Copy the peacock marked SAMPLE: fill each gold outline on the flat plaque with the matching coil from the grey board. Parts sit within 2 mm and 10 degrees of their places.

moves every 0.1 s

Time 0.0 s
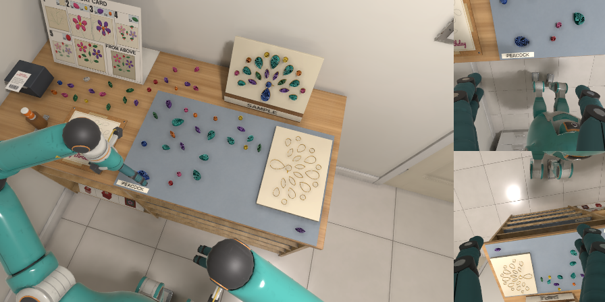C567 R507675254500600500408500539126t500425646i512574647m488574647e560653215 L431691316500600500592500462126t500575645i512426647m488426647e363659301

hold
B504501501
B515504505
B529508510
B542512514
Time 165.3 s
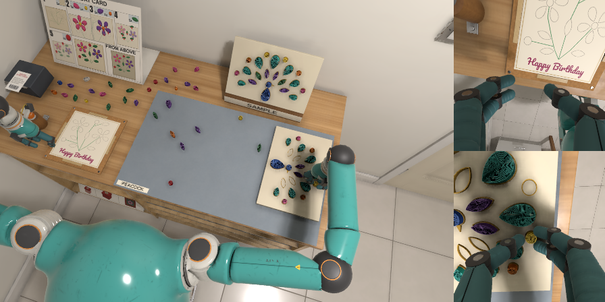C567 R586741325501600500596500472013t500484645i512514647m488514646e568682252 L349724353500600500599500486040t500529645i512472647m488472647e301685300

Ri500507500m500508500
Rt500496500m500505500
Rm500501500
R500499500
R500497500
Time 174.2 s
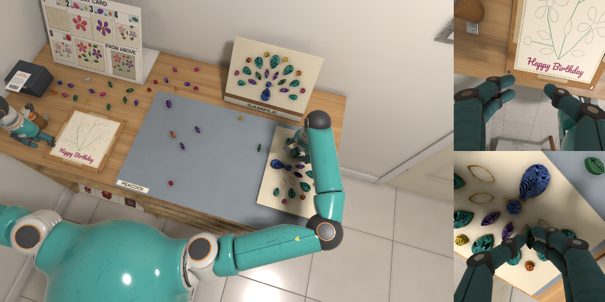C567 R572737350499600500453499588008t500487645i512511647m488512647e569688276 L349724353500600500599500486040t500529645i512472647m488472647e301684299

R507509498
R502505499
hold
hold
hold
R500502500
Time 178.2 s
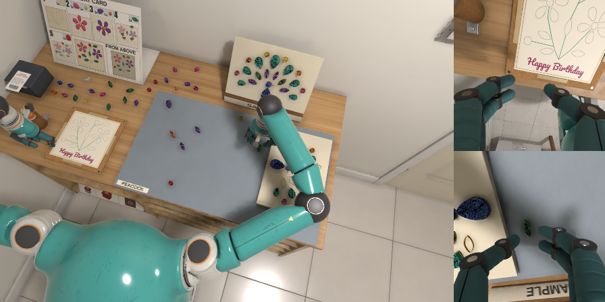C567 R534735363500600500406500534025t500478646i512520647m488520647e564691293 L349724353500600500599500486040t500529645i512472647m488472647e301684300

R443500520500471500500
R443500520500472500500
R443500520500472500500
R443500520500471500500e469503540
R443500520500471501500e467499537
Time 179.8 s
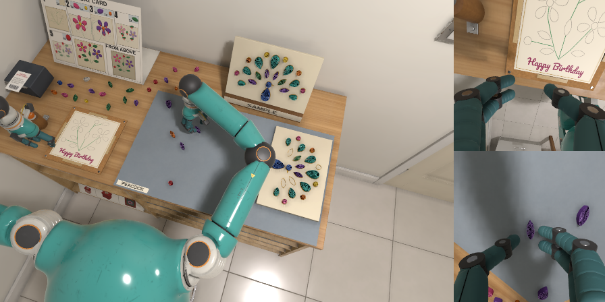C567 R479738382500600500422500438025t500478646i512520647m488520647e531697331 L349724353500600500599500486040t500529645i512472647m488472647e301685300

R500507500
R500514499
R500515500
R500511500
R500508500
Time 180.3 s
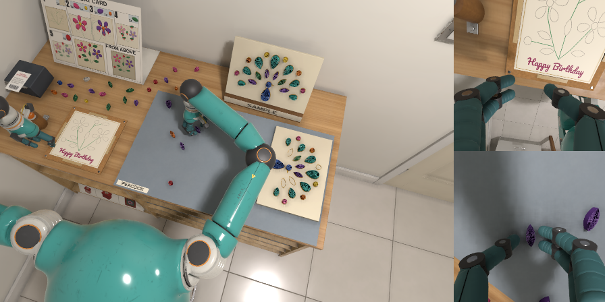C567 R479744381500600500422500438025t500478646i512520647m488520647e532700331 L349724353500600500599500486040t500529645i512472647m488472647e301685300

R500506500
hold
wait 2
Rt500505500i500494500m500494500
hold
Rt500505500i500494500m500494500
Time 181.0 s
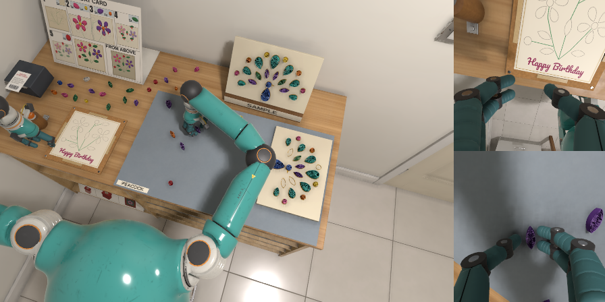C567 R479745381500600500422500438019t500481646i512517647m488517647e532700331 L349724353500600500599500486040t500529645i512472647m488472647e301685300

Rt500505500i500493499m500493499
Rt500505500i500493499m500493499
Rt500505500
Rt500501500i500499500m500499500
Rt500505498i500498499m500498499
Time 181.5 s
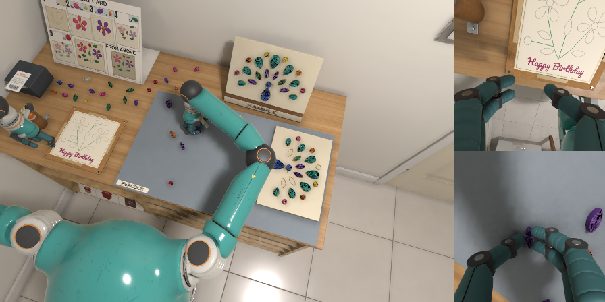C567 R479745381500600500422500438009t500485646i512511647m488511647e532700331 L349724353500600500599500486040t500529645i512472647m488472647e301685300

Rt500506497i500496498m500496498
hold
R500499500t500507497i500494498m500495498
R500497500i500495498
R500493500t500506498
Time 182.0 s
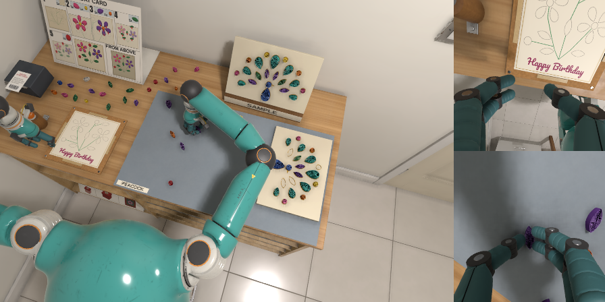C567 R479745381500600500422500438008t500486645i512511647m488511647e532700331 L349724353500600500599500486040t500529645i512472647m488472647e301685300

R500489500
R504484498
R510480496500503500500
R522481493500508500500e517482487
R539488489500514500500e529479476
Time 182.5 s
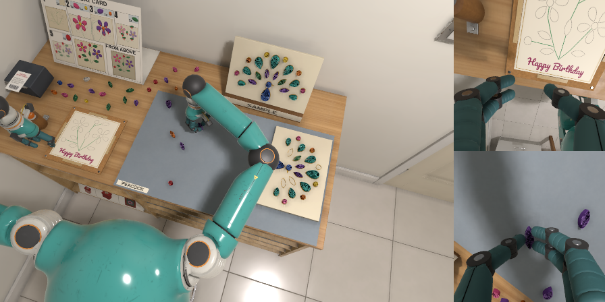C567 R484736380500600500418500442008t500486646i512511647m488511647e535695328 L349724353500600500599500486040t500529645i512472647m488472647e301685300

R552494485500520500500
R558497482500522500500
R561501481500523500500
R561500482500524500500
R560500482499524500500e527496462
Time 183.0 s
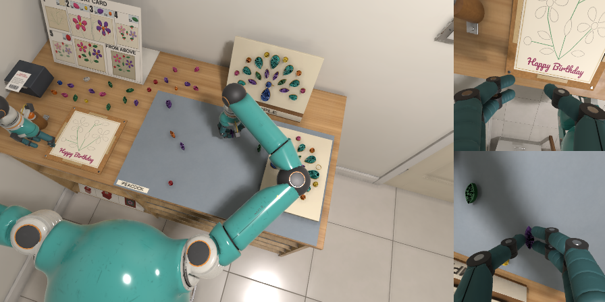C567 R515735371500600500402500480008t500486646i512511647m488511647e555692309 L349724353500600500599500486040t500529645i512472647m488472647e301685300

R560500482499523500500e523494462
R560500482500523500500e520495462
R560500482500524499500e516495465
R558500483499524499500
R555500484500523500500
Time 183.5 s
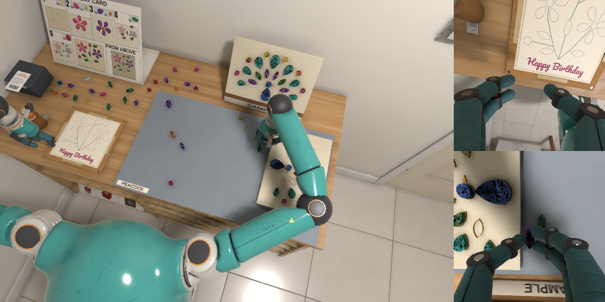C567 R548735361500600500403500525008t500486646i512511647m488511647e566689290 L349724353500600500599500486040t500529645i512472647m488472647e301685300

R547502486500521500500
R540504488500518500500
R528507492500513499500
R515510496500507499500
R506509498
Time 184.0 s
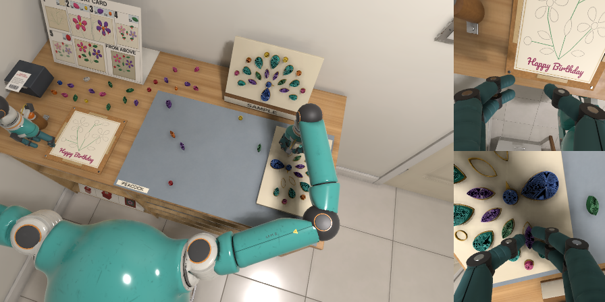C567 R567738356500600500414500551008t500486646i512511647m488511647e568689281 L349724353500600500599500486040t500529645i512472647m488472647e301685300

R502504499
hold
hold
R500503501500501500500
R499506501500502500500
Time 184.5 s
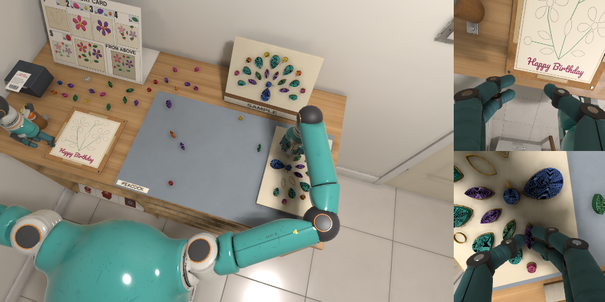C567 R567740355500600500415500553008t500486646i512511647m488511647e568689281 L349724353500600500599500486040t500529645i512472647m488472647e301685300

R499505500
R500503500
R500502500
R500502500
hold
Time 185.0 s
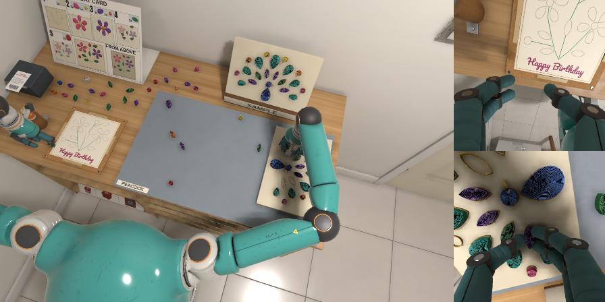C567 R567741355500600500415500553008t500486646i512511647m488511647e568690281 L349724353500600500599500486040t500529645i512472647m488472647e301685300

hold
R500500500
hold
Rt500505498i500496499m500496499
Rt500502500i500499500m500499500
Rt500499500i500501500m500501500
Rt500498500i500502500m500502500
Rt500497500i500503500m500503500
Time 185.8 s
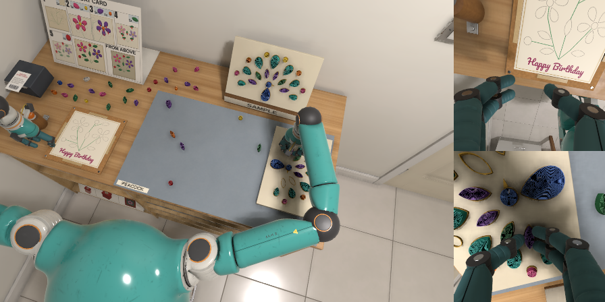C567 R567741355500600500415500553011t500485646i512512647m488512647e568690281 L349724353500600500599500486040t500529645i512472647m488472647e301685300

hold
Rt500499500i500502500m500502500
hold
hold
R500498500
R500495500t500501500
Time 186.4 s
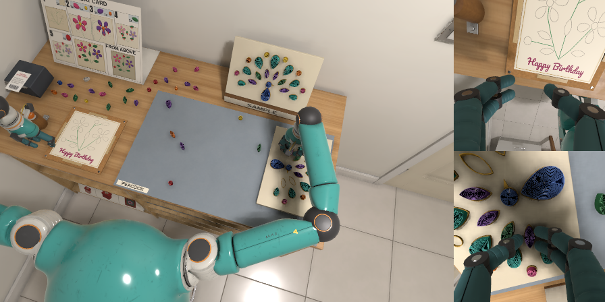C567 R567741355500600500415500553015t500483646i512515647m488515647e568690281 L349724353500600500599500486040t500529645i512472647m488472647e301685300

R500490500
R500488500
R500492500
hold
hold
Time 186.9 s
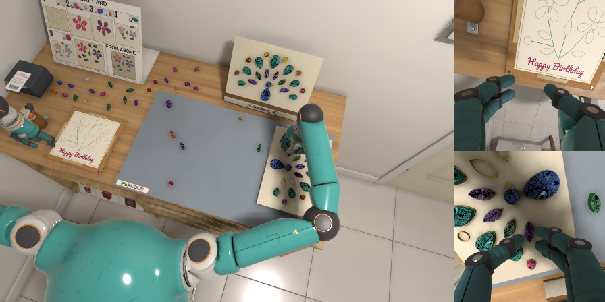C567 R567737355500600500415500553014t500484646i512515647m488515647e568689281 L349724353500600500599500486040t500529645i512472647m488472647e301685300

R494497502500498500500t500497500i500503500m500504500
R485494503500495500500t500494500i500506500m500506500
R474494505500490500500
R466497507500486500500
R461499509500484500500e495499516
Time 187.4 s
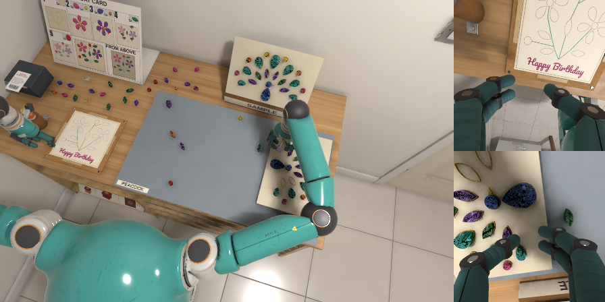C567 R555735358500600500408500538025t500478646i512520647m488520647e567689285 L349724353500600500599500486040t500529645i512472647m488472647e301685300

R459500509500484500500e494499518
R464503507500486500500e495501515
R472506506500488501500
R482508504500493501500
R490509502500497500500
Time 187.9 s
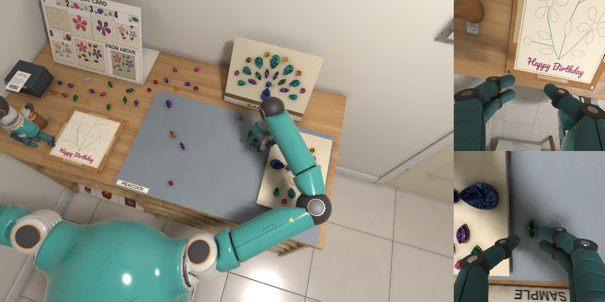C567 R539737361500600500402500518026t500478646i512521647m488521647e565690292 L349724353500600500599500486040t500529645i512472647m488472647e301684300

R497506501500499500500
R500502500
hold
hold
R500507500
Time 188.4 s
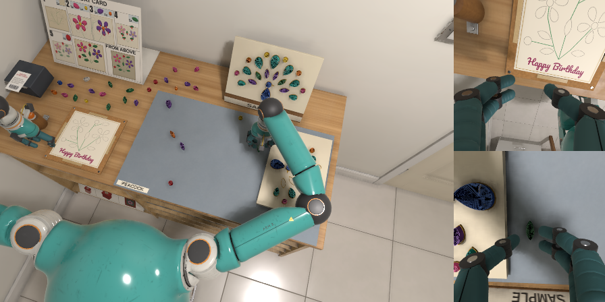C567 R539739361500600500402500517026t500478646i512521647m488521647e565691292 L349724353500600500599500486040t500529645i512472647m488472647e301684300

R500513500500501500500
R501514500
R501511500500501500500
R500508500
R500505500
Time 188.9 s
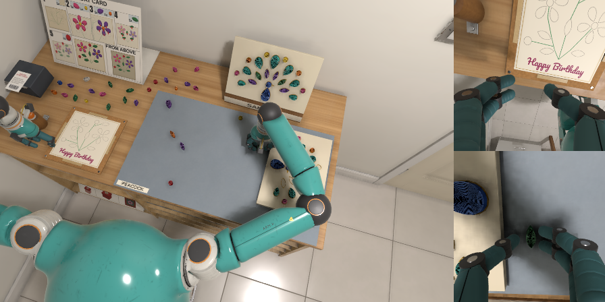C567 R539745361500600500402500519026t500478646i512521647m488521647e565692292 L349724353500600500599500486040t500529645i512472647m488472647e301684300

hold
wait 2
Rt500506500i500494500m500494500
hold
Rt500506500i500494500m500494500
Rt500506500i500494500m500494500
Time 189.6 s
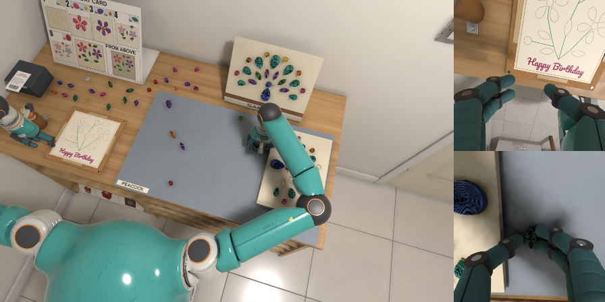C567 R539745361500600500402500519015t500483646i512516647m488516647e565692292 L349724353500600500599500486040t500529645i512472647m488472647e301684300

Rt500506500i500494500m500494500
Rt500506500i500494500m500494500
Rt500502499i500498499m500498499
R500501500t500505498i500496498m500496498
Rt500507496i500495497m500495497
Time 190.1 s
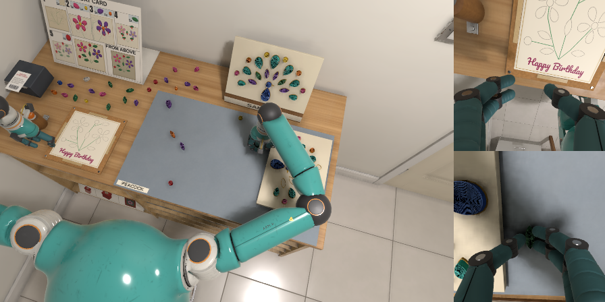C567 R539745361500600500402500519009t500486646i512512647m488512647e565692292 L349724353500600500599500486040t500529645i512472647m488472647e301684300

Rt500507497
R500499500t500507497i500495498m500495498
R500496500
R499492500
R500489500
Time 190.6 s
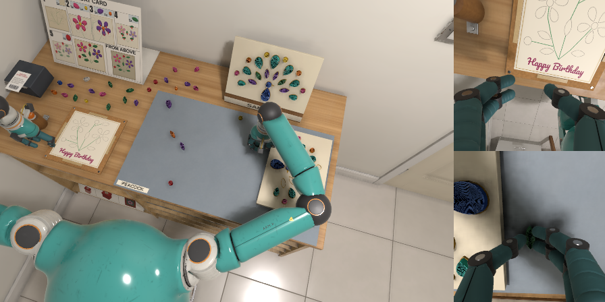C567 R539744361500600500402500519008t500487646i512512647m488512647e565692292 L349724353500600500599500486040t500529645i512472647m488472647e301684300

R502485498500499500500
R505481494500497500500
R513482484500492500500
R522488473500486500500
R530494463500481500500
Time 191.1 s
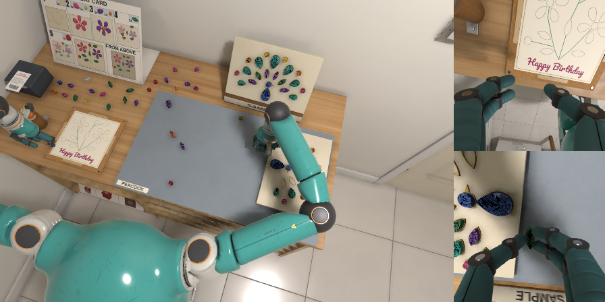C567 R544735355500600500400500507008t500487646i512512647m488512647e567689284 L349724353500600500599500486040t500529645i512472647m488472647e301684300

R535498458500477500500
R535499458500475500500
R531500461499474500500
R527502466499477500500
R522505473500481500500
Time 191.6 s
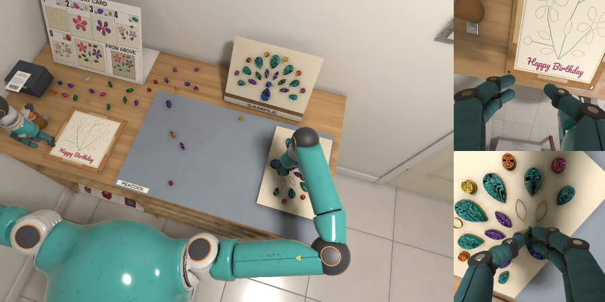C567 R562735333500600500407500464008t500487646i512512647m488512647e569683259 L349724353500600500599500486040t500529645i512472647m488472647e301685299

R516508481500487500500
R508510490500493500500e499500488
R503508496e501504496
R501503499e501503499
Re500500501
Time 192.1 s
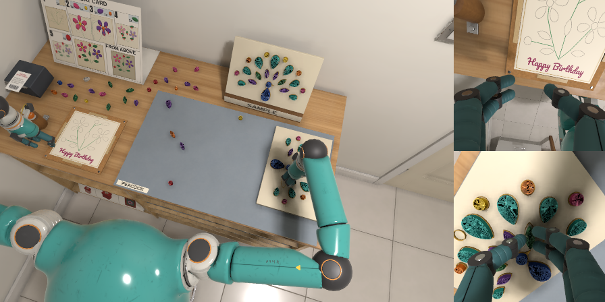C567 R566739328500600500412500452008t500487646i512512647m488512647e569682253 L349724353500600500599500486040t500529645i512472647m488472647e301684300

R500501500
hold
hold
R500502501
R499504501
